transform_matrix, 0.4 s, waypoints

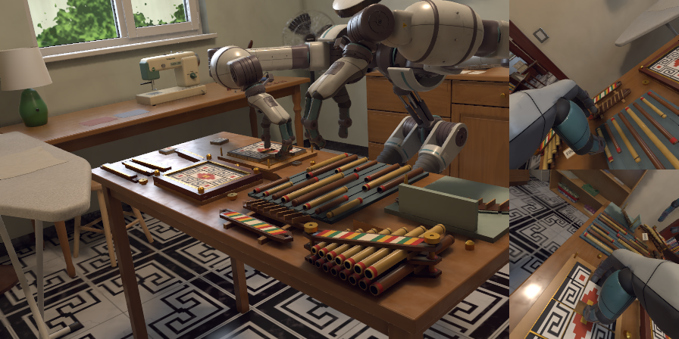R 679 95 843, 2 -15 -99, -11 98 -15, 55, tips 21 20 153, 30 96 155, 6 96 154. L 816 508 977, 0 0 -100, -100 -1 0, 58, tips 22 -19 153, 30 -97 155, 6 -97 155. Base. Camera 1543 1336 1265, -50 -81 -31, -82 56 -10
right matrix: -0.994 -0.106 0.017 0.679 -0.108 0.983 -0.152 0.095 -0.001 -0.153 -0.988 0.843; gripper: 0.055; thumb: 0.021 0.020 0.153; index: 0.030 0.096 0.155; middle: 0.006 0.096 0.154
left matrix: 0.007 -1.000 0.004 0.816 -1.000 -0.007 -0.001 0.508 0.001 -0.004 -1.000 0.977; gripper: 0.058; thumb: 0.022 -0.019 0.153; index: 0.030 -0.097 0.155; middle: 0.006 -0.097 0.155
base: 0.000 0.000 0.000

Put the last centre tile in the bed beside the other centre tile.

right matrix: -0.994 -0.107 0.017 0.681 -0.108 0.982 -0.156 0.074 0.000 -0.157 -0.988 0.843; thumb: 0.022 0.020 0.153; index: 0.030 0.095 0.155
left matrix: 0.007 -1.000 0.005 0.817 -1.000 -0.007 -0.001 0.507 0.001 -0.005 -1.000 0.977; thumb: 0.021 -0.019 0.153
